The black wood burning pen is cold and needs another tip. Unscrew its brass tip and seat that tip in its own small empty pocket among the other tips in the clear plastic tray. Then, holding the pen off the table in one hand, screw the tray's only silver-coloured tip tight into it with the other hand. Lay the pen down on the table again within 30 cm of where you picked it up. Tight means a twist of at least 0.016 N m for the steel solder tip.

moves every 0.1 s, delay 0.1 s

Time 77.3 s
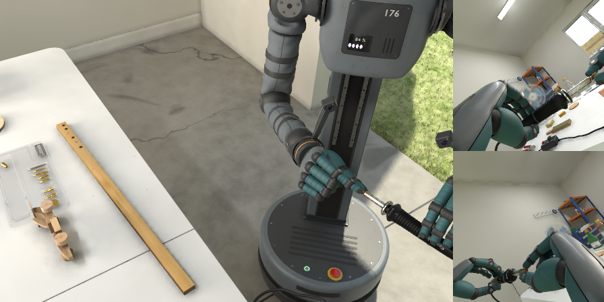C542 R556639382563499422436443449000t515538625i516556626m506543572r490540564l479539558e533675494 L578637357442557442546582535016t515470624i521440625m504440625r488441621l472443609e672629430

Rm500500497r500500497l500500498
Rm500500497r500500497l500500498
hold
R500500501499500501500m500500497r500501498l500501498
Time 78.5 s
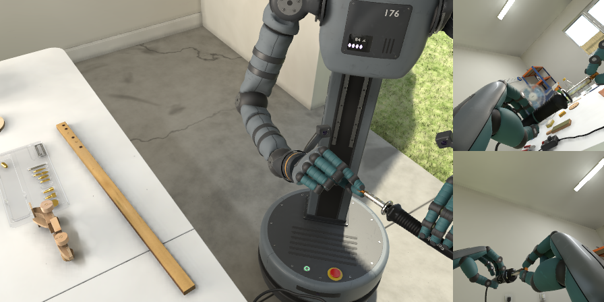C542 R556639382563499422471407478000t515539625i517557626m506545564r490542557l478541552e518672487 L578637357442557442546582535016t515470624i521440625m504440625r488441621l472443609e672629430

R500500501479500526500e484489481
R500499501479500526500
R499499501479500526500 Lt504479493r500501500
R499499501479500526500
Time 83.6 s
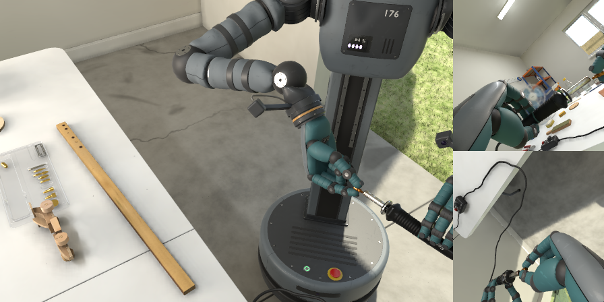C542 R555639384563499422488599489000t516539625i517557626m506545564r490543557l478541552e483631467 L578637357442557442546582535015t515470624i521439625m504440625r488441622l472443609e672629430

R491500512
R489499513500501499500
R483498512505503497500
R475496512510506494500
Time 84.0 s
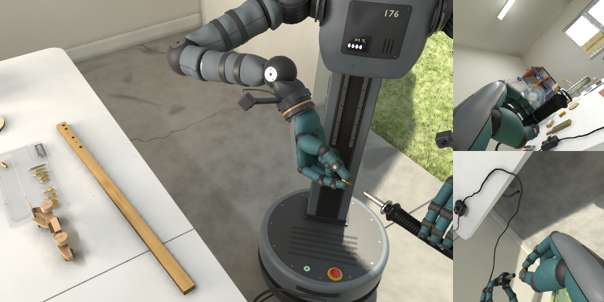C542 R550639389562499422490599491000t516539625i517557626m506545564r490543557l478541552e480630473 L578637357442557442546582535015t515470624i521439625m504440625r488441622l472443609e672629430

R463493515516510490500
R453492518520513487500
R449492519521516485500 Lt502480493m500504498r500502500
R449493519520517485500
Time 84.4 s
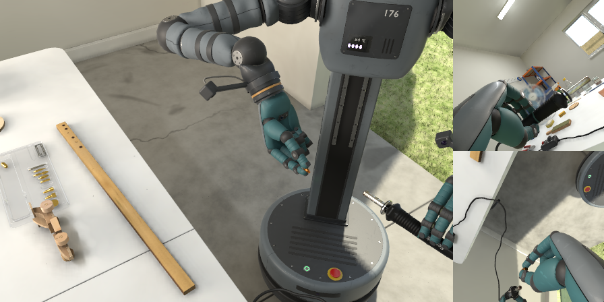C542 R532637395549511414507598517000t516539625i517557626m506545564r490543557l478541552e474623484 L578637357442557442546582535015t515470624i521439625m504440625r488441622l472443609e672629430

R449493519518518484500
R450494519517519484500
R450495518516520484500t503509498i501490497
R451496517515521483500
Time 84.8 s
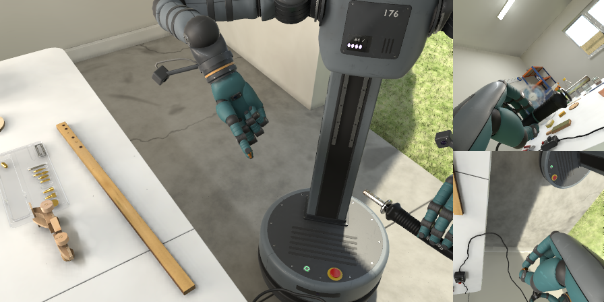C542 R505635404525529408541583537000t516539625i517556626m506545564r490543557l478541552e471612501 L578637357442557442546582535015t515470624i521439625m504439625r488441622l472443609e672629430

R451497517513522483500 Lr500503499
R451497517512523484500
R451498517510523484500
R452499516509524484500t500510497
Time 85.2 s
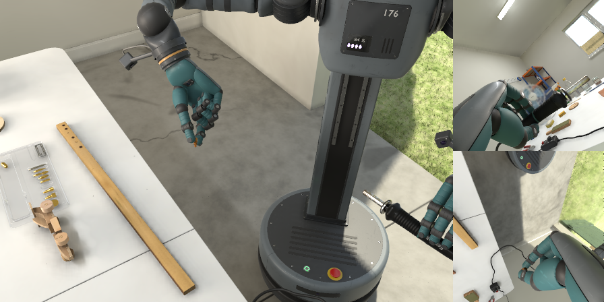C542 R485634410505541409569564533000t517538625i516556626m506545564r490543557l478541552e471608508 L578637357442557442546582535015t515470624i521439625m504439625r487441622l472443609e672629430

R452500516507525485500
R453500515506526486500
R453501515505526486500
R452502515503527487500
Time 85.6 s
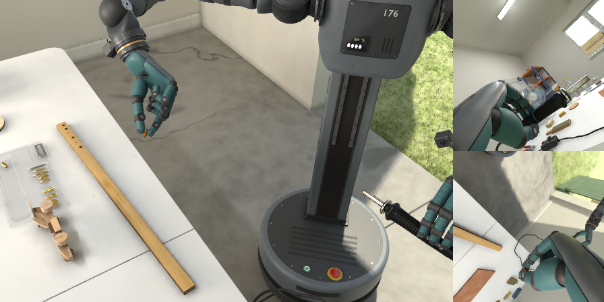C542 R460635418480553418592540503000t516538625i516556626m506545564r490543557l478541552e473603514 L578637357442557442546582535015t515470624i521439625m504439625r487441622l472443609e672629430

R452502515501528488500
R453503514500528488500
R453503514499528489500
R454504514498528490500
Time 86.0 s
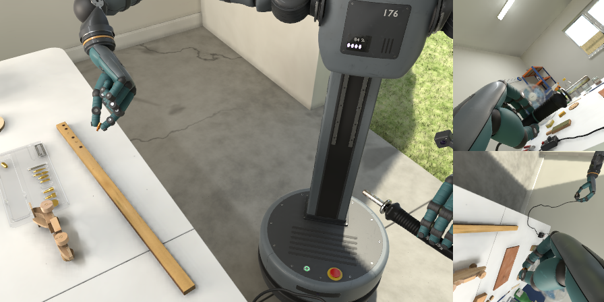C542 R440637424460559430592524468000t516538625i516556626m506545564r490543557l478541552e473601516 L577637357442557442546582535015t515470624i521439625m504439625r487441622l472443609e672629430

R454505513496529492500
R454506512495529493500
R453506512494529494500
R455507512494528495500
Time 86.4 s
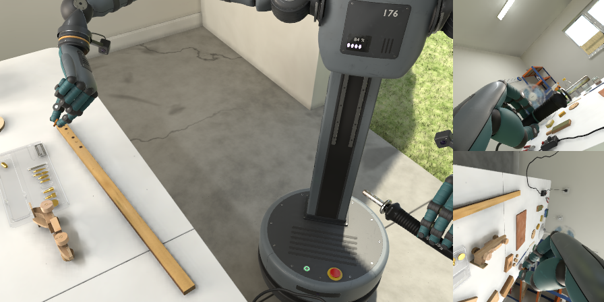C542 R417639430441562448571509431000t516538625i516556626m506545564r490543557l478541552e473601516 L578637357442557442546582535015t515470624i521439625m504439625r487441622l472443609e672629430

R464506510494523497500
R475504507495516499500
R489502503497508500500 Lt501480494
R498500502
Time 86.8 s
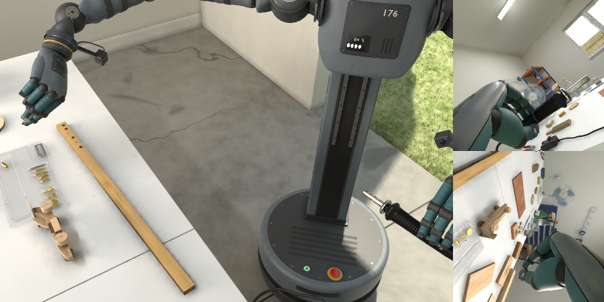C542 R402642434430562463547500412000t516538625i516556626m506545564r490543557l478541552e473604514 L577637357442558442546582535015t515470624i521439625m504439625r487441622l472443609e672629430

hold
hold
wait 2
R503499500
R503498500
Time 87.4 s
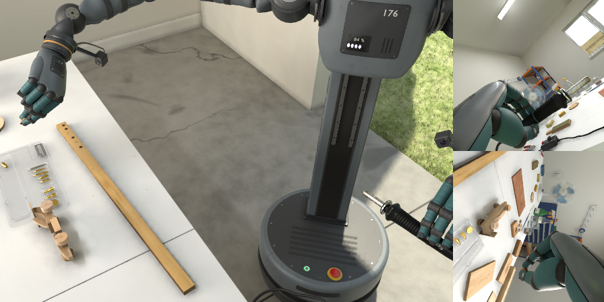C542 R402642434430561463547500412000t516538625i516556626m506545564r490543557l478541552e473603514 L578637357442558442546582535016t515470624i521439625m504439625r487441622l472443609e672629430

R502499501500501500500
R502499501
hold
hold
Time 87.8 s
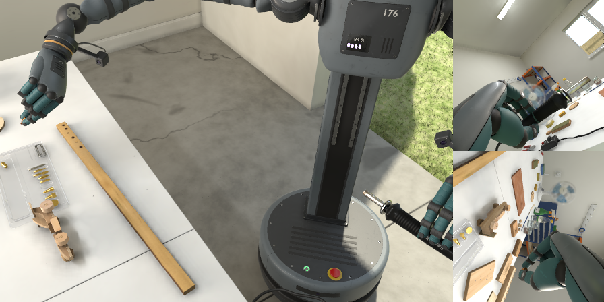C542 R402642434430561464546500411000t516538625i516556626m506545564r490543557l478541552e473603514 L578637357442557442546582535016t515470624i521439625m504439625r487441622l472443609e672629430

R502501501e499505499 L501501501
R502506501e499511498 L501505501e499508500
R502511501e499516498 L502512501e499515500
R501517501e499521498 L502518501e499519499
